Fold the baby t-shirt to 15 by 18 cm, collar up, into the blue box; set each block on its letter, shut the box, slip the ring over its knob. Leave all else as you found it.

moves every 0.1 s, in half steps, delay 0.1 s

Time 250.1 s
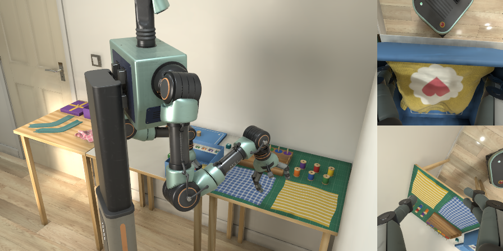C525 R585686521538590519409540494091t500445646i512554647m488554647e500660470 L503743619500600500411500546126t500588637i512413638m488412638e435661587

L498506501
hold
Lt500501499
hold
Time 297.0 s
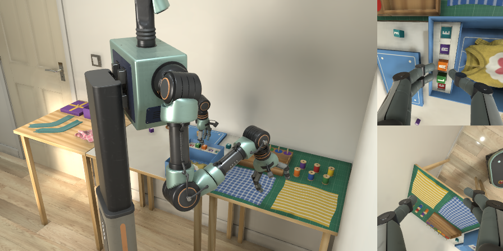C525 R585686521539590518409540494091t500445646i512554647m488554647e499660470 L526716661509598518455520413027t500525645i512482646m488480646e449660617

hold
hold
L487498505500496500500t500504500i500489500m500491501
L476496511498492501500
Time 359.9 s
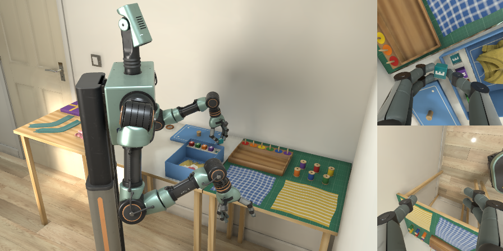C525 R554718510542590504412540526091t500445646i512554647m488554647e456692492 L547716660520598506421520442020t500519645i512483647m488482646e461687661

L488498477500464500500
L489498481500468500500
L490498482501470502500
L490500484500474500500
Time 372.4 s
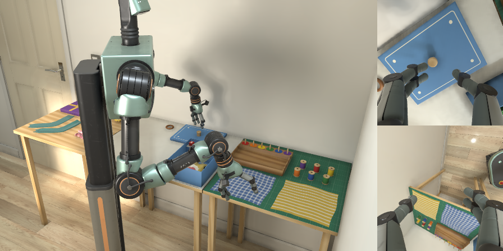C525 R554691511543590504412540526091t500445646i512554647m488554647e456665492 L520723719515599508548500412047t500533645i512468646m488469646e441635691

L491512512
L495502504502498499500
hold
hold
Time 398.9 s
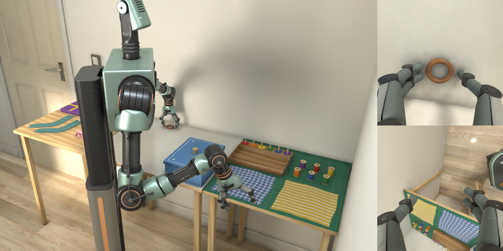C525 R554704511543590504412540526091t500445646i512554647m488554647e456678492 L473744759501600500405501531065t500542646i512460647m488459647e450644695

Lt500495500i500505500m500505500
Lt500495500i500505500m500505500
Lt500495500i500505500m500505500
Lt500495500i500505500m500505500
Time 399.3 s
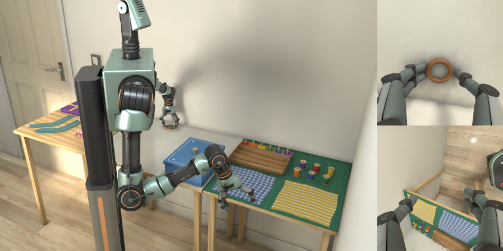C525 R554704511543590504412540526091t500445646i512554647m488554647e456678492 L473744759501600500405501531054t500536646i512465647m488464647e449644695

Lt500499500i500501500m500505500
Lt500497499i500502499m500502499
L499498496t500491498i500506499m500505499
Lt500486496i500510498m500509498
Lt500486496i500510498m500510498
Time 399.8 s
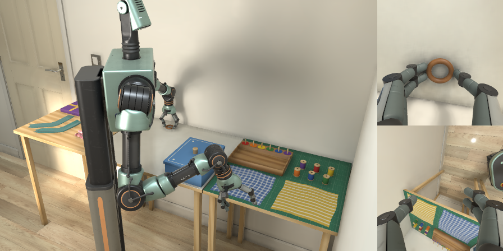C525 R554704511542590504412540526091t500445646i512554647m488554647e456678492 L473744759501600500405501531050t500534646i512467646m488467647e449644695

Lt500486497i500511498m500511498
hold
hold
hold
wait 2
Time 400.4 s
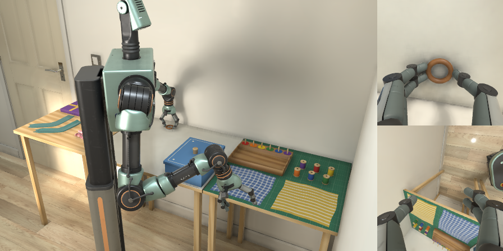C525 R554704511543590504412540526091t500445646i512554647m488554647e456678492 L473744759501600500405501531048t500532645i512468646m488467646e449644695

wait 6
L499494498
R499488498e500488500 L499486498e500488500
R499470496e500472500 L497468499e502472499
R499454496e502458499 L497452499e496456501
R497448497e502456499 L497444497e488450502
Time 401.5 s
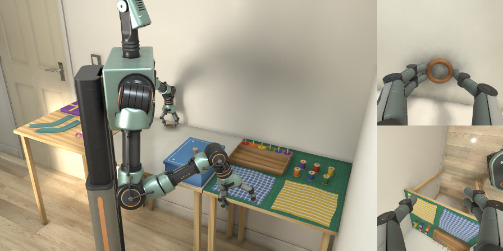C525 R554701511543590504412540526091t500445646i512554647m488554647e456676492 L473742759501600500405501531048t500532645i512468646m488467646e449641695

R497448499e503456501 L497448497e488452502
R497458499e499458503 L499458496e502460499
R499474498e495464504 L499472498e517472494
hold
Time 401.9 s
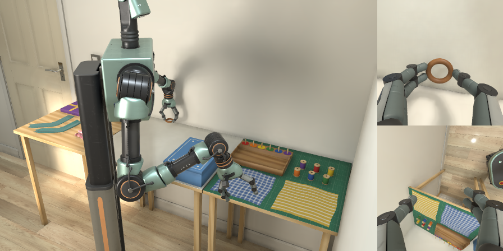C525 R554691511543590504412540526091t500445646i512554647m488554647e457667492 L473731759501600500405500531048t500532645i512468646m488467646e447631696

hold
hold
R497496497
hold
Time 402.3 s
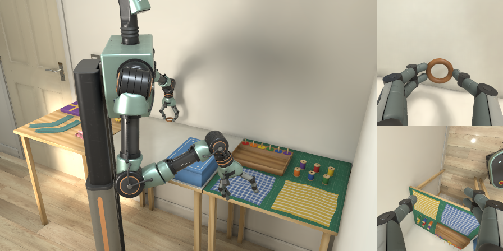C525 R554690511542590504412540526091t500445646i512554647m488554647e456664492 L473731759501600500405501531048t500532645i512468646m488467646e449630695

L502494495
L509492490
L517490483
L523488475
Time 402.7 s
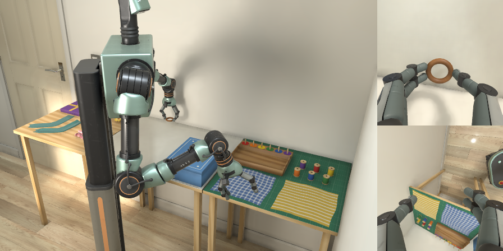C525 R554690510542590504412540526091t500445646i512554647m488554647e456664492 L474730758501600500405501531048t500532645i512468646m488467646e448630695

L529486468500498500500
L535482462
L542480457
L542480451
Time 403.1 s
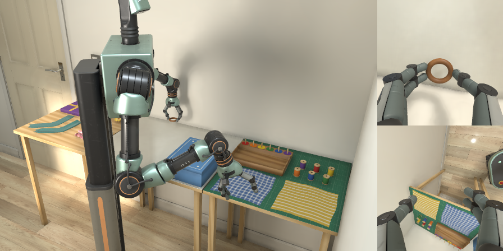C525 R554690510543590504412540526091t500445646i512554647m488554647e456664492 L480728753500600500405500530048t500532645i512468646m488467646e442627697

L545480446500498500500
L545478442
L543478442
L541478443
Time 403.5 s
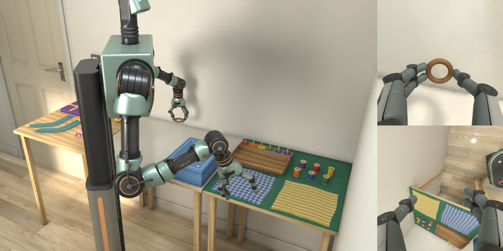C525 R554690511542590504412540526091t500445646i512554647m488554647e456664492 L490724742500600501404500529048t500532645i512468646m488467646e438623698

L539480437
L537480436498498501500
L533480433
L531480432
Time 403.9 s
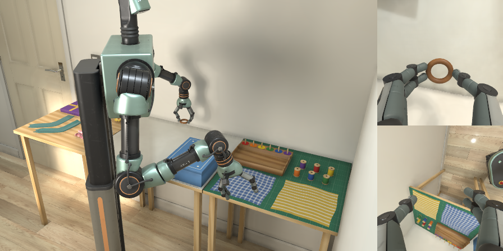C525 R554690510543590504412540526091t500445646i512554647m488554647e456664492 L498720730500600500404500529048t500532645i512468646m488467646e437621699

L526480429
L525480427
L523484428500498500500
L523486428
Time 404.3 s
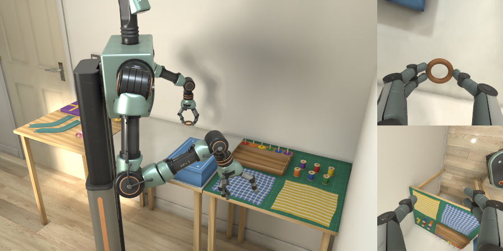C525 R554690510542590504412540526091t500445646i512554647m488554647e456664492 L505717716500600500404500528048t500532645i512468646m488467646e437621699

L521486427
L520486425
L516486424
L516486426499498498500
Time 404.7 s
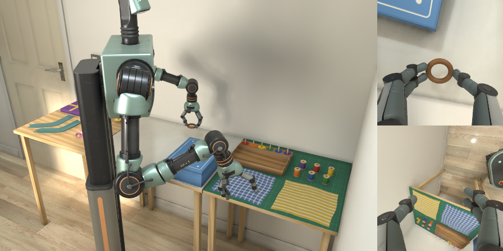C525 R554690510542590504412540526091t500445646i512554647m488554647e456664492 L510715701499600500404499527048t500532645i512468646m488467646e436627696

L514488425
L511490424
L509490425
L509490423
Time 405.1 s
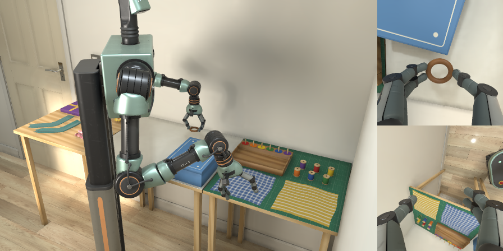C525 R554690510542590504412540526091t500445646i512554647m488554647e456664492 L513713687500600500404500526048t500532645i512468646m488467646e435635690

L506492421500498500500
L506494421
L502498423
L501498425
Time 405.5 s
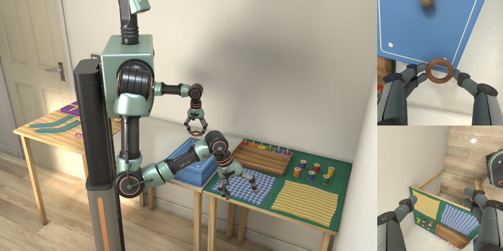C525 R554690510542590504412540526091t500445646i512554647m488554647e456664492 L515711671500600500403500526048t500532645i512468646m488467646e435648678

L499498426500498500500
L499500424
L496500429
L496500436
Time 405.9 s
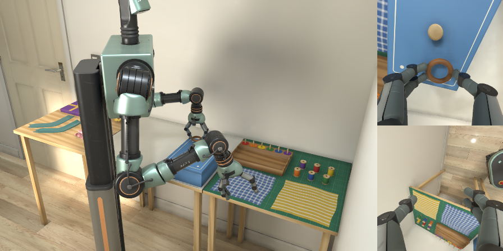C525 R554690510542590504412540526091t500445646i512554647m488554647e456664492 L515711655500600500403500525048t500532645i512468646m488467646e436658660

L495500444
R498498501 L493502451501498502500
L493502462
L496502470
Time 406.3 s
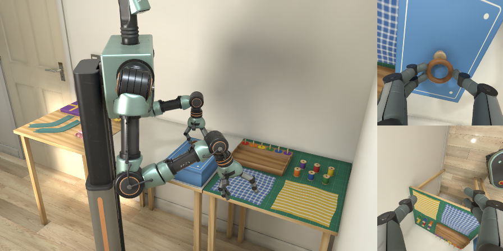C525 R554690510542590504412540526091t500445646i512554647m488554647e456664492 L515712643500600500403500524048t500532645i512468646m488467646e436664642

L495500480
hold
L497498499
hold
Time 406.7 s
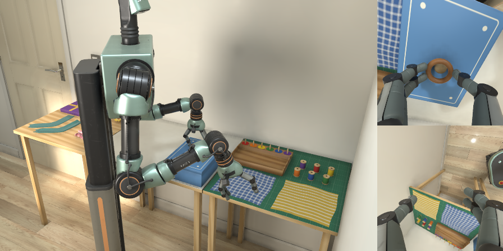C525 R554690510542590504412540526091t500445646i512554647m488554647e456664492 L514712639499600501403499524048t500532645i512468646m488467646e436665634

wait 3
L498500501
L498502501
hold
hold
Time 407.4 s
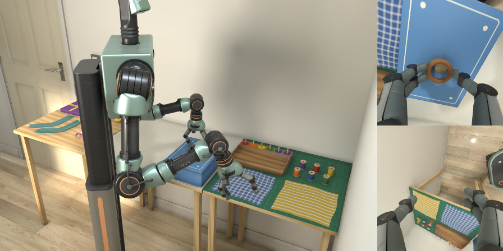C525 R554690510542590504412540526091t500445646i512554647m488554647e456664492 L514712639499600501403499524048t500532645i512468646m488467646e436665635

hold
L496498499
L494500500
L494504500
L496506499
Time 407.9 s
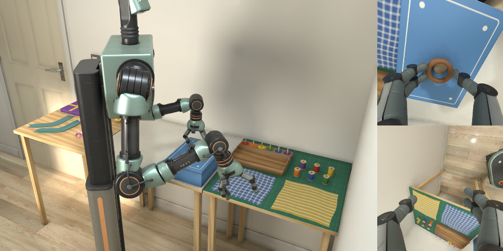C525 R554690510542590504412540526091t500445646i512554647m488554647e456664492 L514713639499600500403499524048t500532645i512468646m488467646e435665635

L496508499
L498508501499500498500
L498508501
L498508501
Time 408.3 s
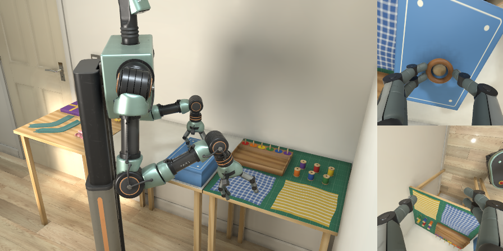C525 R554690510542590504412540526091t500445646i512554647m488554647e456664492 L514715639500600500403500524048t500532645i512468646m488467646e435665635

L498508501
L498508501
L497508499
L497508499
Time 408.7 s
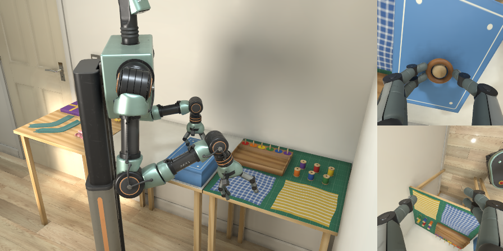C525 R554690510542590504412540526091t500445646i512554647m488554647e456664492 L513717639500600500403500524048t500532645i512468646m488467646e434665635

L497508499
L498508501
L498508501
L498506501
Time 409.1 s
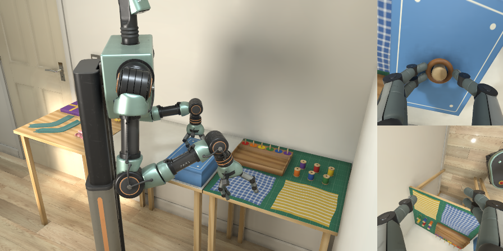C525 R554690510542590504412540526091t500445646i512554647m488554647e456664492 L513719639500600500403500524048t500532645i512468646m488467646e434665634

L498506501
L498506501
L497506499
L497504499t500488498i500512498
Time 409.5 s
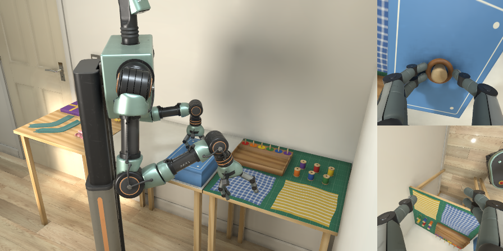C525 R554690510542590504412540526091t500445646i512554647m488554647e456664492 L513720639500600500403500524048t500532645i512468646m488467646e434664634

L498504501
L498504501
L498498501
hold
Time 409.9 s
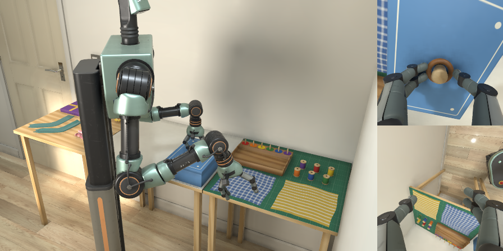C525 R554690510543590504412540526091t500445646i512554647m488554647e456664492 L514721639500600500403500524048t500533645i512468646m488468646e434664634

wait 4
Lt500489498i500508499m500508499
Lt500496499i500503499m500503499
Lt500501500i500499500m500499500
Lt500502500i500498500m500498500
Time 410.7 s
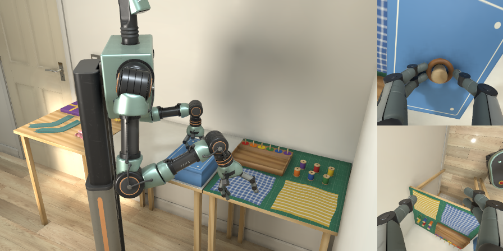C525 R554690510543590504412540526091t500445646i512554647m488554647e456664492 L513721639500600500403500524049t500534646i512468646m488468646e434665634

Lt500503500i500497500m500497500
Lt500504500i500496500m500496500
Lt500510500i500489500m500489500
hold
hold
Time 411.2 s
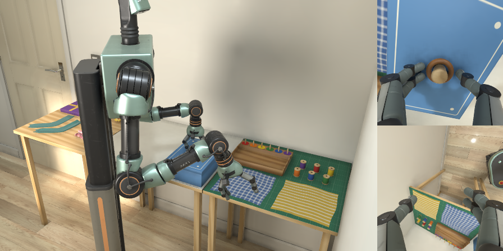C525 R554690510542590504412540526091t500445646i512554647m488554647e456664492 L514721639500600500403500524065t500542646i512460647m488460647e434665634

Lt500503500
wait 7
L498496501
hold
L498498501
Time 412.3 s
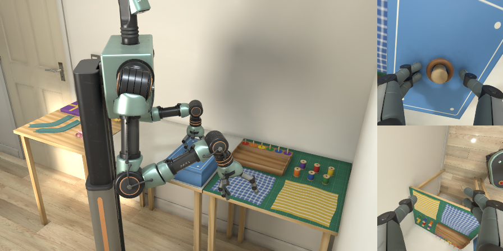C525 R554690510542590504412540526091t500445646i512554647m488554647e456664492 L513721639500600500403500524074t500546646i512456646m488455646e434665634

hold
L497498499
L498488501
L496476501
L498464505502500499500
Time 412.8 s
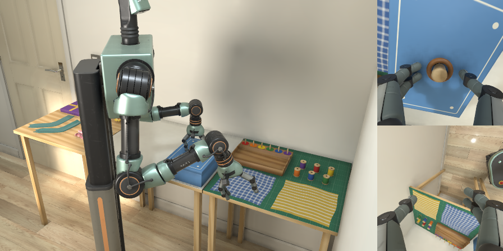C525 R554690510542590504412540526091t500445646i512554647m488554647e456664492 L514719639500600500403500524074t500546646i512456646m488455646e434665634

L498458511504500499500
L500456530508500497500
L498456549509500495500
L499468564507500495500
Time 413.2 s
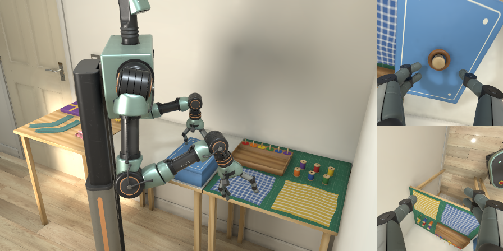C525 R554690510542590504412540526091t500445646i512554647m488554647e456664492 L514711643502600504403501524074t500546646i512456646m488455646e434664638

L499482568
L499490570500502500500
L498492573500502500500
L498494573
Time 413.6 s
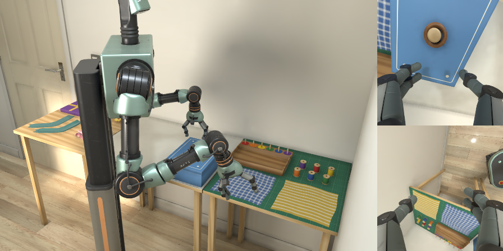C525 R554690510543590504412540526091t500445646i512554647m488554647e456664492 L514707658503600506403501525074t500546646i512456646m488455646e433658659

L499496575
L498496573500502500500
L496496573
L496498573498502501500
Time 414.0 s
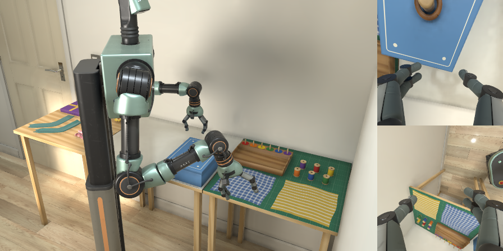C525 R554690510543590504412540526091t500445646i512554647m488554647e456664492 L514707673503600506403501526074t500546646i512456646m488455646e434645680

L496498573
L498498573496500501500
L498498571496500501500
L496498572496502501500
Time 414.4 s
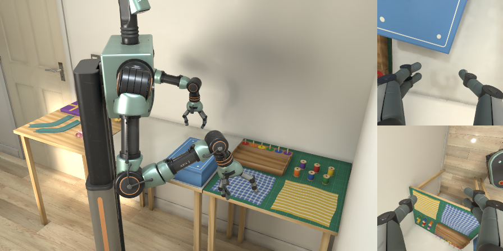C525 R554690510543590504412540526091t500445646i512554647m488554647e456664492 L514707688502600504403501526074t500546646i512456646m488455646e435630693

L496498572
L496498572498502501500
L495498570
L495498563496500501500
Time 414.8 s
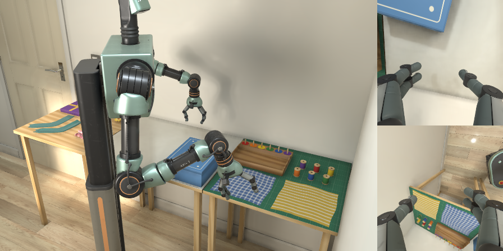C525 R554690511543590504412540526091t500445646i512554647m488554647e456664492 L513707703501600502404501527074t500546646i512456646m488455646e438620700

L497496556
L498498541
L498496530501502502500
L496498514
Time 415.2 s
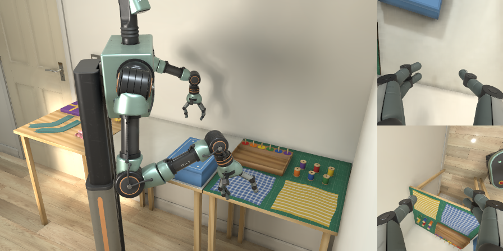C525 R554690511543590504412540526091t500445646i512554647m488554647e456664492 L513707714500600500404500527074t500546646i512456646m488455646e440617701

L497498503500500500500
hold
hold
hold
hold
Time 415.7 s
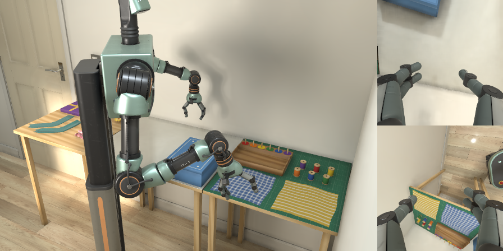C525 R554690510543590504412540526091t500445646i512554647m488554647e456664492 L513707716500600500404500527074t500546646i512456646m488455646e440618701

L497496497
hold
hold
L499496498
hold
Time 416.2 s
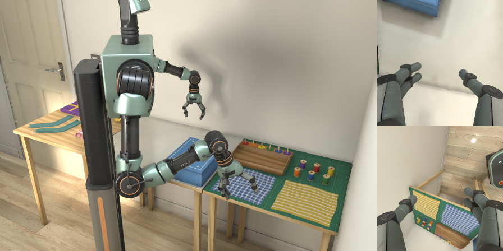C525 R554690511543590504412540526091t500445646i512554647m488554647e456664492 L512707716500600500404500527074t500546646i512456646m488455646e440617701

hold
hold
hold
hold
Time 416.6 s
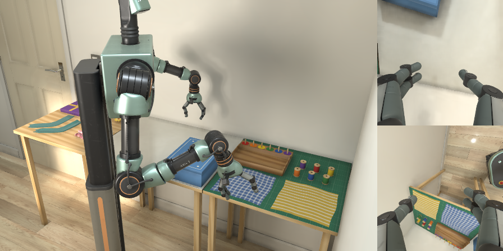C525 R554690511543590504412540526091t500445646i512554647m488554647e456664492 L513707716500600500404500527074t500546646i512456646m488455646e440617701

hold
hold
hold
hold
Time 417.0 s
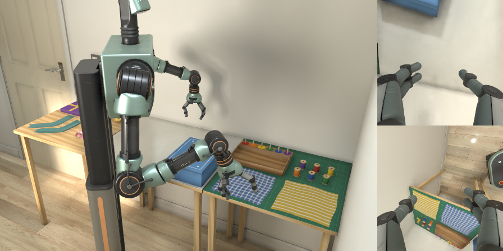C525 R554690511543590504412540526091t500445646i512554647m488554647e456664492 L513707716500600500404500527074t500546646i512456646m488455646e440617701

done
